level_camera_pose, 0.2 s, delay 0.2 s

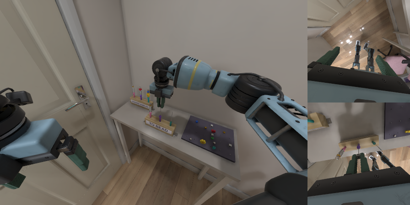R 38 347 445, 0 100 1, 89 0 -46, 11. L -210 240 85, 0 100 0, 97 0 26, 110. Base. Camera 1338, 0 60 80, 100 0 0
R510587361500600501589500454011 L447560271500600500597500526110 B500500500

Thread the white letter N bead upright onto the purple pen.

R510590361500600501589500454008
